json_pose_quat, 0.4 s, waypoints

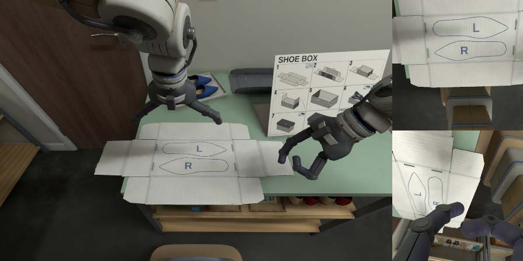R 331 -221 978, 6 46 -89, -99 -10 -12, 0, tips 0 0 146, 0 12 108. L 396 46 1038, 15 1 -99, 0 -100 -1, 126, tips 0 101 127, 0 -102 129. Base. Head 0 50. Camera 98 -2 1371, 64 0 -77, 0 -100 0
{"right": {"position": [0.331, -0.221, 0.978], "rotation": [0.198, -0.731, 0.640, 0.133], "gripper": 0.000, "thumb": [0.000, 0.000, 0.146], "index": [0.000, 0.012, 0.108]}, "left": {"position": [0.396, 0.046, 1.038], "rotation": [0.005, -0.997, -0.001, -0.075], "gripper": 0.126, "thumb": [0.000, 0.101, 0.127], "index": [0.000, -0.102, 0.129]}, "base": [0.000, 0.000, 0.000], "head": [0.001, 0.871]}

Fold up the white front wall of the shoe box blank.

{"right": {"position": [0.302, -0.204, 0.944], "rotation": [0.147, -0.571, 0.790, 0.167], "index": [0.000, 0.012, 0.109]}, "left": {"position": [0.448, 0.046, 0.899], "rotation": [0.006, -0.988, 0.003, -0.155], "thumb": [0.000, 0.101, 0.126]}, "head": [-0.001, 0.871]}
